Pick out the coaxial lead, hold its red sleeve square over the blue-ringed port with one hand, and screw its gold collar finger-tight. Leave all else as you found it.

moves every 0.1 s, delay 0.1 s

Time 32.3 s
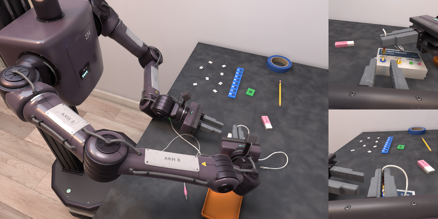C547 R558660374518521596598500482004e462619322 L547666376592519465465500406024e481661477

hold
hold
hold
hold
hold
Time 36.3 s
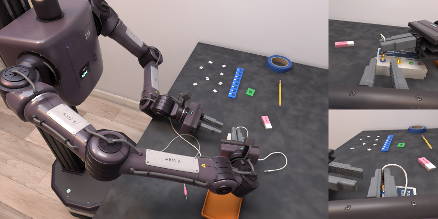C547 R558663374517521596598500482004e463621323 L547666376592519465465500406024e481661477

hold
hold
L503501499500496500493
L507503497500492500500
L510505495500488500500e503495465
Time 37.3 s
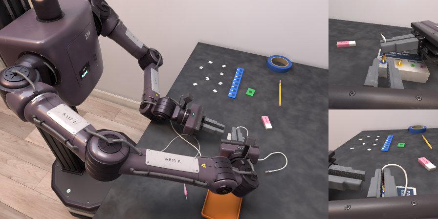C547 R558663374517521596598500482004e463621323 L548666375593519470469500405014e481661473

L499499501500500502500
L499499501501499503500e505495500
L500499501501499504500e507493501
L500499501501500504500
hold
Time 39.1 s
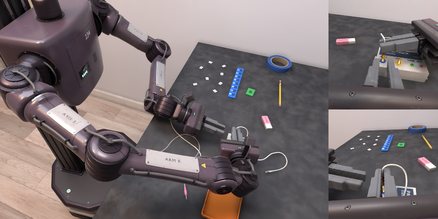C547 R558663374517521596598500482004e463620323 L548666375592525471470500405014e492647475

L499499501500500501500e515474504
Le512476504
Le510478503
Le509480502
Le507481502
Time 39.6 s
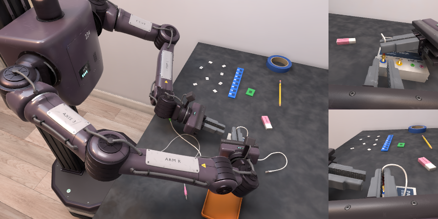C547 R558663374517521596598500482004e463620323 L548666375592525471470500405014e500632476

Le504487502
hold
L499500501
hold
hold
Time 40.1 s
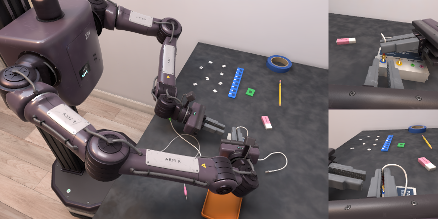C547 R558663374517521596598500482004e463620323 L548666375592526471470500405014e501628477

L502501500500497499500
L505502498500493499500
L508504496500489499500
L510506496500486498500
L510505497500487498500
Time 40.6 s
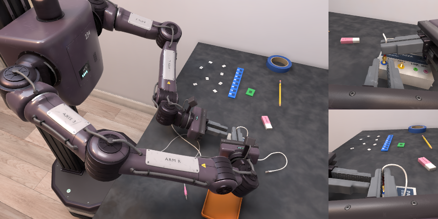C547 R558663374517521596598500482004e463620323 L552668373596524486485500401014e500629466

L510503497499489499500
L510502499499494499500
L509501500500498500500
L507500501
L504499501
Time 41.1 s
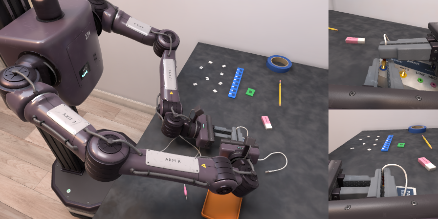C547 R558663374517521596598500482004e463620323 L558670372597523496496500400014e498632459

L502499501
hold
hold
L499499501500500499486
L499499501500503499500
L500498500500517500500
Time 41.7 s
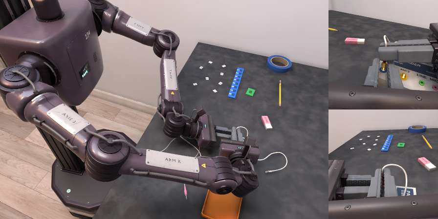C547 R558663374517521596598500482004e463620323 L558670372597522495495500400014e498631460

L501498500500532500500
L501498500500538499500
L500498500500538499500
L499498500500538500500
L498498500500537500500
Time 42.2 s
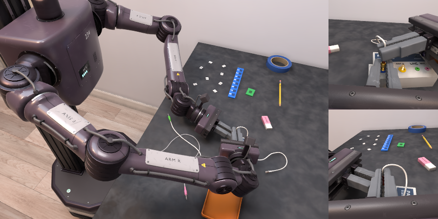C547 R558663374518521596598500482004e463620323 L558670371575522438436500423009e500625490

L498498500500537499500
L498498501500538499500
R499499500 L498498501501537500500
L498498501501535500500
L498498501500530499500
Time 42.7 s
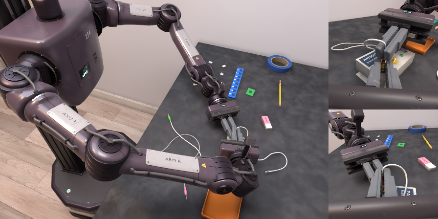C547 R558663374517521596598500482004e463620323 L558670371514522404401500485009e502620489

L498499501500524499500
L499499501500521499500
L498499501500517499510
L498499501500508499506
hold
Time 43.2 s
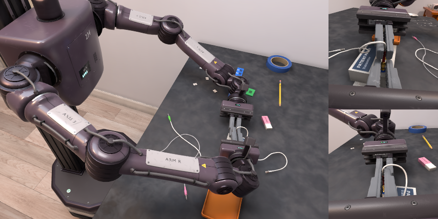C547 R558663374517521596598500483004e463620323 L557670371473523406404500527009e502625471

L499498501
R499499501
hold
hold
hold
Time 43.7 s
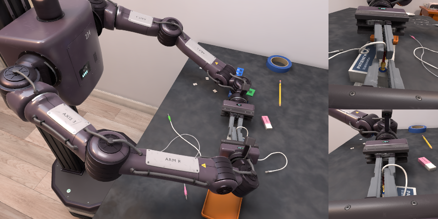C547 R558663374517521596598500482004e463620323 L557670371474523406404501527015e502625471

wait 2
L499499501500491501500
L500499501500482501500e500495540
L500499502500478500500
L499500501500474500500
L500499500500469500500
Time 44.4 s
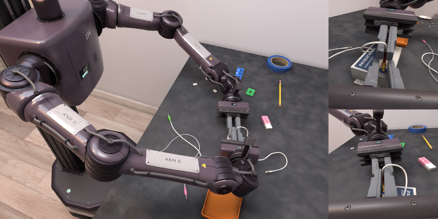C547 R558663374517521596598500482004e463620323 L557670371506523403400500494015e501623490

R499499500 L501499501500466500500e494505520
L501499501500465500500
L501500501500465500500
L501499501500465499500
L501499501500465499500e502517472
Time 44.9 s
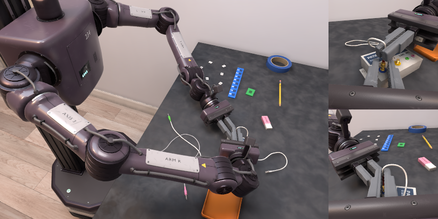C547 R558663374517521596598500482004e463620323 L558670371564522427425500434015e499628494

L501500502500465500500
L501500502500464500500
L500500502500465500485
L499499501500477499500
L499499500500491499500
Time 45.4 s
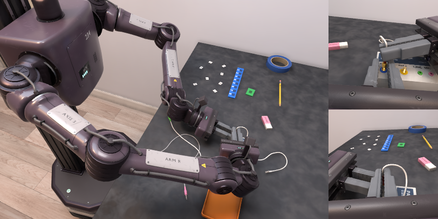C547 R558663374517521596598500482004e463621323 L558670372593523473472500404015e499633471

R499499501
L500499502500499500500
hold
L500499502500501500500
L501499501500512500500
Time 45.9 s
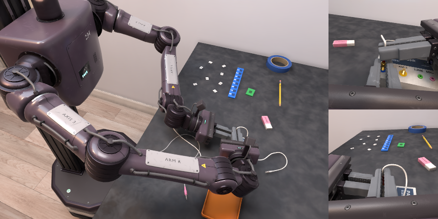C547 R558663374517521596598500482004e463621323 L558670372594523474473500404009e499633470

L501498500500526500500
R499499501 L500498500500533499500
L500498500500535499500
L499498500500534499500
L499498500500533499500
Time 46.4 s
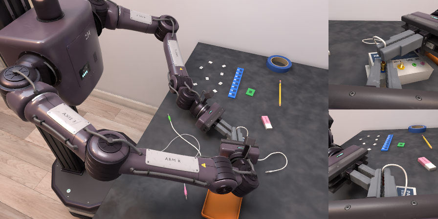C547 R558663374517521596598500482004e463621323 L558670371564522427425500434009e498630494

L498498500500534500500
L498499501500534500500e505485496
L498499501500534499500
L498500501501534499500
R499499500 L498500501501529500500
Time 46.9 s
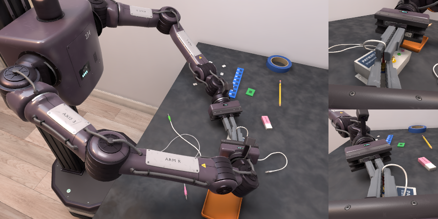C547 R558663374517521596598500482004e463620323 L557670371505522403400500495008e501623490

L498500501500524500500
L499500501500521500510
L499499501500515499507
L499499502500506499500
hold
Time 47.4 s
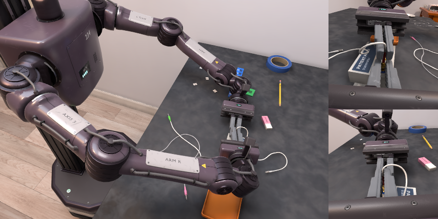C547 R558663374517521596598500482004e463620323 L557670371473522406404500528008e502625471

hold
R499499501
hold
hold
L498499501
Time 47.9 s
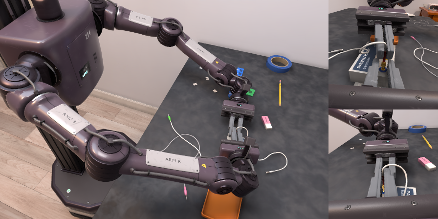C547 R558663374517521596598500482004e463620323 L557670371473522406404500527015e502625472

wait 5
L498498501
hold
L498499501
hold
hold
L499499500500494500500
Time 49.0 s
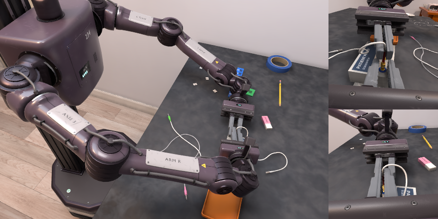C547 R558663374517521596598500482004e463620323 L557670371473522406404500527015e502625472

L499499500500485500500
L500498502500480500500
L500498502500478500500
L500499500500472500500
L500500500500466500500
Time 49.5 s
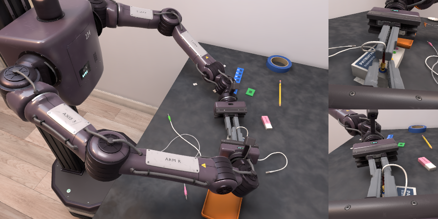C547 R558663374517521596598500482004e463620323 L557670371512522403401500488015e501623492

L501500501500463500500
L502499502500461500500
R499499500 L501499502500461500500
L501499501500461499500e502518470
L501500501500461499500
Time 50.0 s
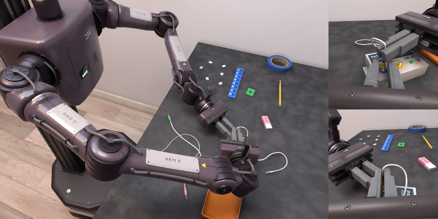C547 R558663374517521596598500482004e463621323 L558669371578522441440500420015e499631491

L500501501500461500500
L500501502500460500500
L499500502500462500485
L499498501500475500500
R499499501 L499497500
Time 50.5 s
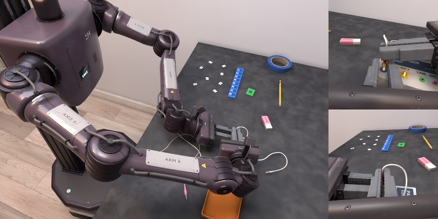C547 R558663374517521596598500482004e463621323 L558670372597523494493500400015e497634460

L500498502500498499500
hold
hold
L500499502500501500500
R499499500 L501499501500515500500
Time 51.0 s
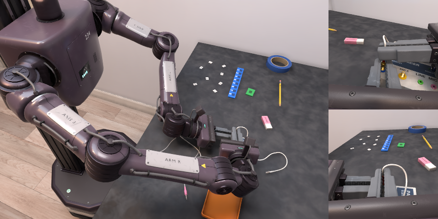C547 R558663374517521596598500482004e463621323 L558670372597523491491500400008e497634460

L501499500501530500500
R499499501 L501499500500537500500
L501499500500538499500e498494560
L500499499500538499500
L500499499500538499500
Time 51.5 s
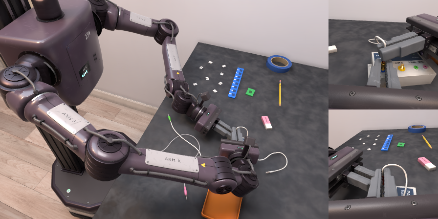C547 R558663374518521596598500482004e463621323 L558670371572522434432500426008e498632491

L499499499501538500500
L498499499501537500500
L498500499500537500500
L498500499500536500500
R499499500 L498500499500531499500
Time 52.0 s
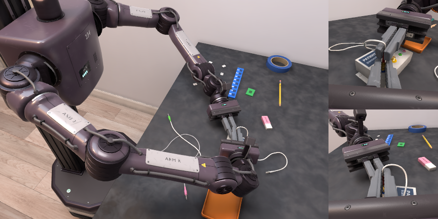C547 R558663374517521596598500482004e463620323 L557670371503522403400499497008e500624491

L498500499500525499500
L498500499501522500500
L498499500501518500510
L498499500500509500507
hold
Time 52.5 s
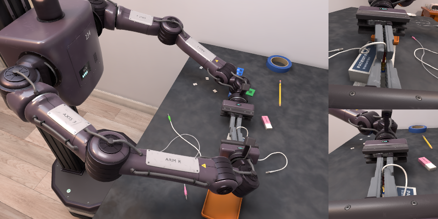C547 R558663374517521596598500483004e463621323 L557670371473523406404499527014e502625472

hold
L498499501
hold
hold
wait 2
L500499500501491499500
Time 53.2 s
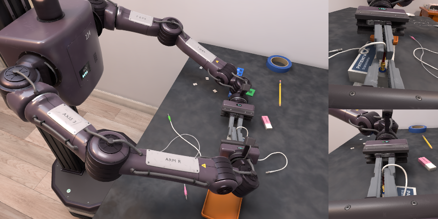C547 R558663374517521596598500482004e463621323 L557670371474523406404500527015e502625472

L500499500502482499500
L499498502501479499500
L499499501501475500500
L500500500502470500500
L501499501502466500500e494500522
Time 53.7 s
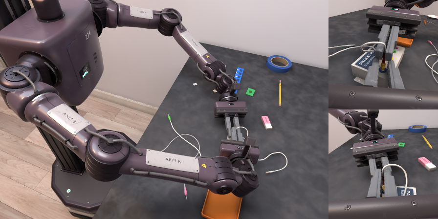C547 R558663374517521596598500482004e463621323 L557670371511525404401500489015e500623493

L502499502502463500500
L502499501501461500500
L501499501499461500500
L501499501499461499500
L502500502499460498500
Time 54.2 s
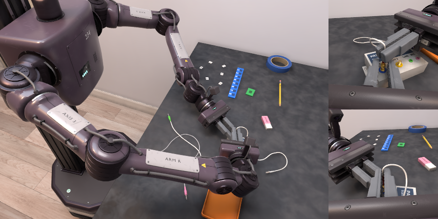C547 R558663374517521596598500482004e463621323 L558669371575527440438500422015e499629489

L501500502499460498500
L500501502499461497500
L498499501499466497485
L498497501500480498500
hold
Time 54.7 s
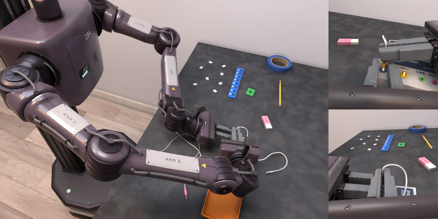C547 R558663374517521596598500482004e463621323 L558670372597523493492500400015e498632460

R499499501
L500499502
hold
L500499501500504499500
L501499501500519499500
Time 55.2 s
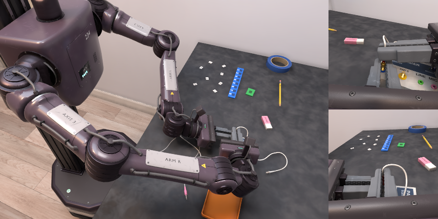C547 R558663374517521596598500482004e463621323 L558670372597522493492500400009e498632461

L501499500500533500500
L501499500500538500500
L500499500500538500500e500487554
L500499499500538499500
L499499499501538499500
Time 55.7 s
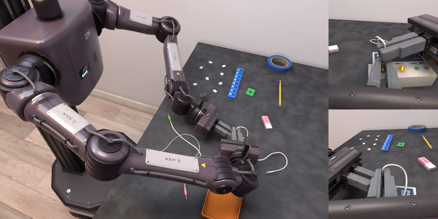C547 R558663374518521596598500482004e463621323 L558670371574522437435500424008e500626491

L499499499501538500500
L498499500501538500500
L498499500500537500500
L498499500500534499500
L498499500501529499500
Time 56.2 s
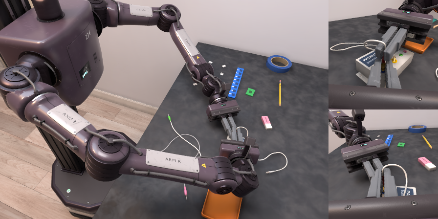C547 R558663374517521596598500482004e463621323 L557670371512522403401500488008e502621489

R499499500 L498499500501524499500
L498500500500522500510
L498499501500515500507
L498499501500506499500
hold
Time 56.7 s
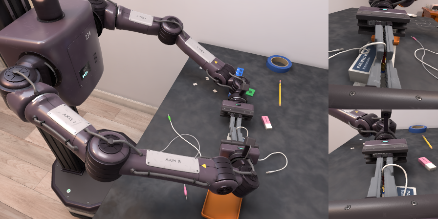C547 R558663374517521596598500483004e463621323 L557670371474523406404500527008e502625472

hold
L499499501
hold
R499499501 L499499500501494500500
L499499500501485500500
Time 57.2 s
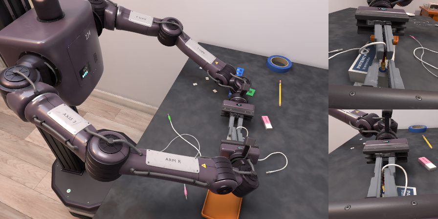C547 R558663374517521596598500482004e463621323 L557670371477523405403500524015e502624475

L500498501501480500500
L500499501502478500500e497495533
L500500501502473500500
L501499501502467500500
L501499501502464500500
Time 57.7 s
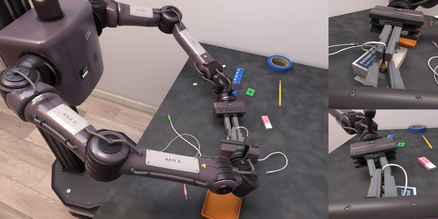C547 R558663374517521596598500482004e463621323 L558670371518526405402500482015e501621494

R499499500 L501499501501462500500
L502499501500461500500
L501499501499461499500e502518472
L501499502499461498500
L500500502499460498500
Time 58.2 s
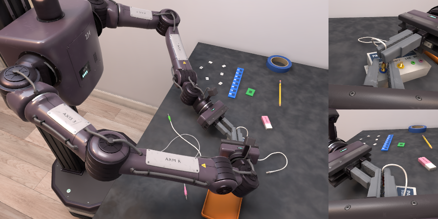C547 R558663374517521596598500482004e463621323 L559669371576526441439500421015e500628486

L500500502499460498500
L499500501499462497485
L498498501499474497500
L498497500499489498500
R499499501
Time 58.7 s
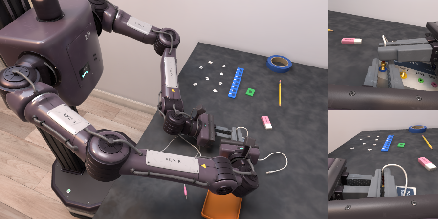C547 R558663374517521596598500482004e463621323 L558670372597523495494500400013e498631460

L501499502
hold
L501499502500501500500
L501499501500513500500
L501499500500529500500
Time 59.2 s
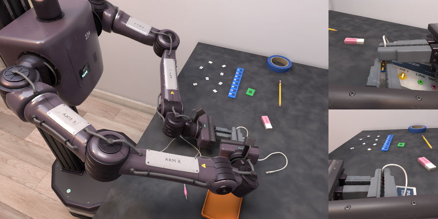C547 R558663374517521596598500482004e463621323 L558670372597523492492500400008e499631464

L501499500500538499500
L501499500500539499500
L501499499501538499500
L500499499501537499500
L499499499500537500500e500482518
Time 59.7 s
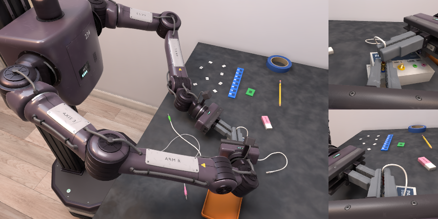C547 R558663374518521596598500482004e463621323 L558670371568522430428500431008e500623492

L499499499500538500500
L499499499501537500500
L498499499501536499500
L498499499500531499500
L498499499500525499500
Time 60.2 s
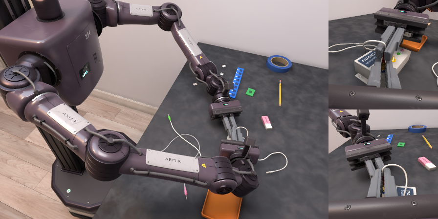C547 R558663374517521596598500482004e463621323 L557670371500522403400500500008e502620486

R499498500 L498500499501523499500
L498499500500519500510
L498499500500510500507
hold
hold
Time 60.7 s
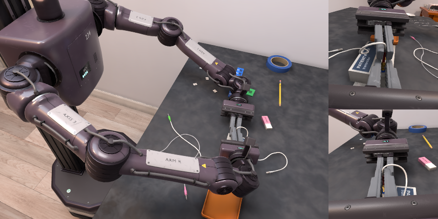C547 R558663374517521596598500482004e463620323 L557670371473523406404500528008e502625471

R499498501
L499499501
hold
hold
L499499501499490500500
